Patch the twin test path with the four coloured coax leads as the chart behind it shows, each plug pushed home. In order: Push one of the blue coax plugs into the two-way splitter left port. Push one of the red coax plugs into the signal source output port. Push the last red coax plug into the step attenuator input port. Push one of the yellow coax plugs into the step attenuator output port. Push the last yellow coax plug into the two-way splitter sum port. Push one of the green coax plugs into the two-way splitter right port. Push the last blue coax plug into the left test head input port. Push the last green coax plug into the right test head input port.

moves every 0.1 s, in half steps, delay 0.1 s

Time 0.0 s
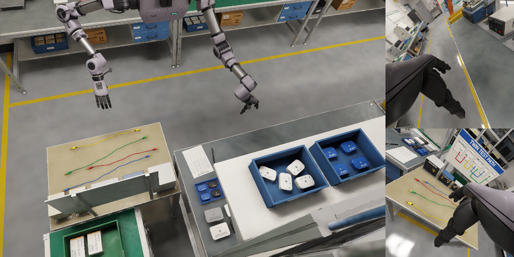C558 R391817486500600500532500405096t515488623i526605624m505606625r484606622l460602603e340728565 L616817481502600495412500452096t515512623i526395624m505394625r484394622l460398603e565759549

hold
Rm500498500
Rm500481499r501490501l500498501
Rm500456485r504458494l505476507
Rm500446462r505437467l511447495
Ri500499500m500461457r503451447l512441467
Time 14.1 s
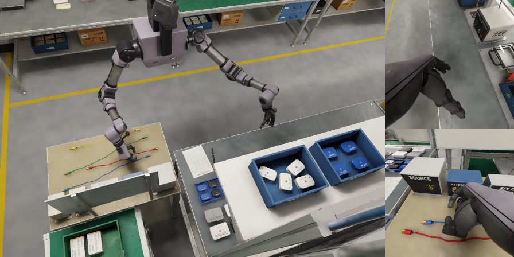C558 R438870416545586524515519403011t516528608i522564610m505543574r489540566l473537560e390837507 L649835464484583447421457457096t515512623i526394624m505394625r484394622l460398603e593803546

R536570519491500517500
R534560517
R525542514498500504500
R513522507
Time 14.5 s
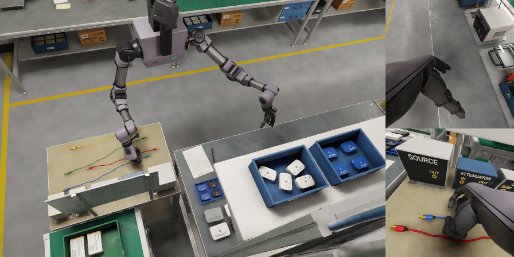C558 R445883420537591519513515402011t516528608i522564610m505543574r489540566l473537560e403842513 L649835464484583447421457457096t515512623i526394624m505394625r484394622l460398603e593803546

hold
hold
hold
R508510503
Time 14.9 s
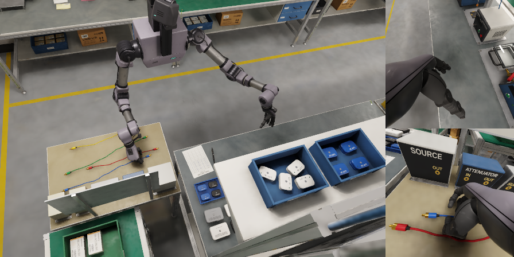C558 R445885420536591519513515402011t516528608i522564610m505543574r489540566l473537560e404843514 L649835464484583447421457457096t515512623i526394624m505394625r484394622l460398603e593803546

R519522509
R523528510500502500500
R519528511
R513524507
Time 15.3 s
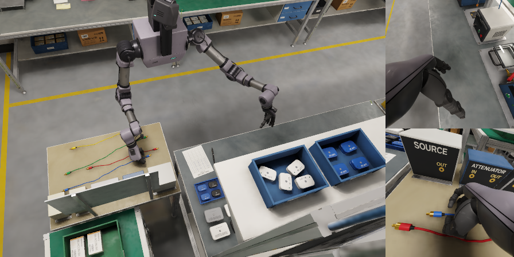C558 R449890422536591519512515402011t516528608i522564610m505543574r489540566l473537560e409844516 L649835464484583447421457457096t515512623i526394624m505394625r484394622l460398603e593803546

R510522505
R506512504
hold
R502506504i500502501
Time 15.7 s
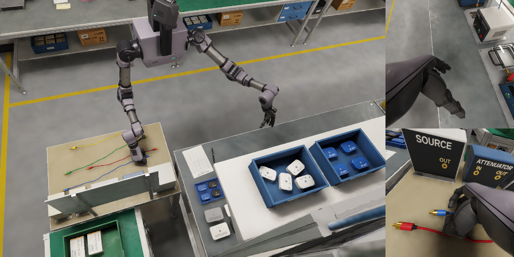C558 R451892422536591518512515402010t516528608i522563609m505543574r489540566l473537560e411845517 L649835464484583447421457457096t515512623i526394624m505394625r484394622l460398603e593803546

hold
Rt500502500i500500501
R502502504t500505500i500497501
hold
R500502504t500504500i500496501
Ri500496501
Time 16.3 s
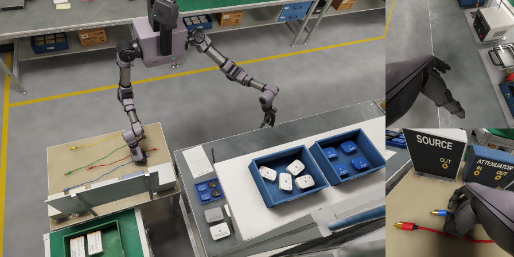C558 R451892423536591518512515402004t516533608i522560609m505543574r489540566l473537560e411845517 L649835464484583447421457457096t515512623i526394624m505394625r484394622l460398603e593803546

Rt500502500i500496501
Rt500503500i500496500
R500502502t500503500i500495500
Rt500504500i500495500
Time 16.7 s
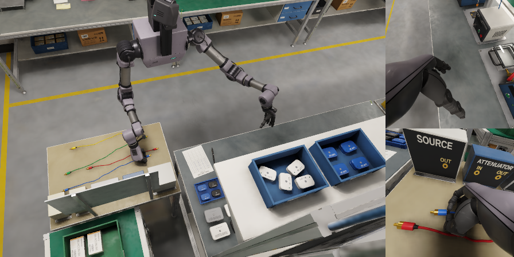C558 R451892423536591519512515402000t516536609i522555609m505543574r489540566l473537560e411845517 L649835464484583447421457457096t515512623i526394624m505394625r484394622l460398603e593803546

Rt500502499i500498499
R500500502t501509495i500492495m500500497r500500498l500500498
R498488500500504500500t502515492i499487491r500500497
R496474498500510500500t501513494i499489493m500500497r500500497l500500497
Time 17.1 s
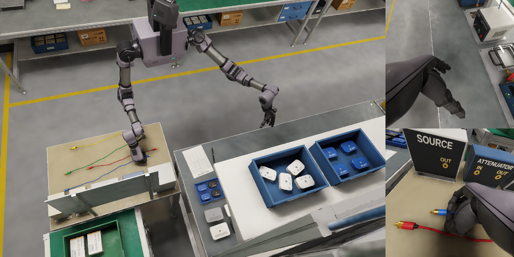C558 R451892423536591519512515402000t516537608i521552609m505543573r489540565l473538559e411845517 L649835464484583447421457457096t515512623i526394624m505394625r484394622l460398603e593803546

R490466501500516500500t501507497i500494497m500500497r500500497
R487464507500522498500t501507497m500500497r500500497l500500498
R479468518500530496500m500500497r500500497l500500498
R474474526502536496500t501508496i499493496m500500497r500500497l500500498
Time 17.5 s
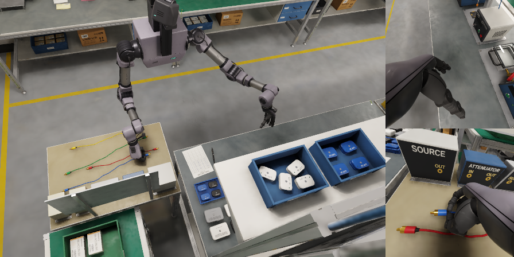C558 R449885424539591513499515401000t516537608i521552609m505543569r489540561l473538556e409845522 L649835464484583447421457457096t515512623i526394624m505394625r484394622l460398603e593803546

R472478530502536496500t501510495i499491495m500500497r500501497l500500498
R470480530502538496500t501511495i499490494m500500497r500501497l500501498
R469482533502538496500t502513494i499489493m500500497l500501498
R471482534500538494500t502515492i499487491m500501498r500501499l500501498
